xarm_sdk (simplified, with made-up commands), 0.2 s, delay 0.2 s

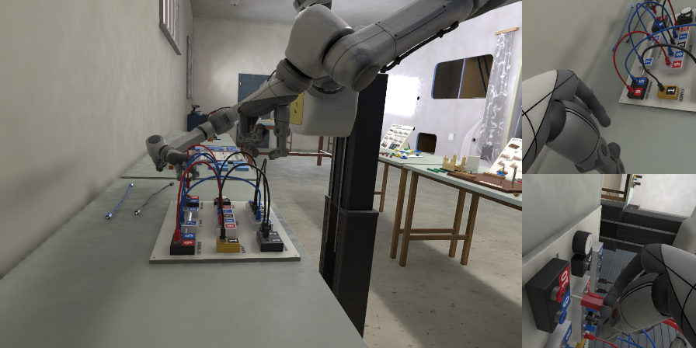R 488 -113 109, -14 87 -47, -99 -12 6, 0, tips 18 43 123, 20 59 124, 7 49 67, -11 46 60. L 312 540 304, 0 0 -100, -71 70 0, 12, tips 16 -30 122, 18 -71 124, 7 -47 80, -11 -43 71. Base. Camera 418 1174 400, -16 -97 -20, -99 15 5
right.set_servo_cartesian([487.6, -113.1, 109.5, 172.8, 61.9, -89.3])
right.set_gripper_position(0)
right.move_thumb(18.4, 43.5, 122.9)
right.move_index(19.7, 58.8, 124.2)
right.move_middle(7.2, 48.6, 67.4)
right.move_ring(-11.0, 46.3, 60.1)
left.set_servo_cartesian([312.0, 539.7, 303.7, -179.8, -0.1, -134.8])
left.set_gripper_position(102)
left.move_thumb(16.4, -30.4, 122.2)
left.move_index(17.7, -71.1, 123.7)
left.move_middle(6.8, -47.0, 79.9)
left.move_ring(-10.8, -43.1, 71.1)
base.move(0.0, 0.0, 0.0)

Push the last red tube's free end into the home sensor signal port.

right.set_servo_cartesian([489.2, -115.8, 105.0, 172.2, 65.7, -89.9])
right.move_thumb(22.4, 70.5, 108.9)
right.move_index(24.3, 34.6, 107.2)
right.move_middle(7.2, 48.6, 67.8)
right.move_ring(-11.0, 45.5, 60.7)
left.set_servo_cartesian([312.1, 539.5, 303.8, -179.9, 0.0, -134.8])
left.set_gripper_position(103)
left.move_thumb(16.9, -30.3, 121.8)
left.move_index(17.5, -71.4, 123.5)
left.move_middle(6.8, -47.1, 80.2)
left.move_ring(-10.8, -43.5, 70.6)
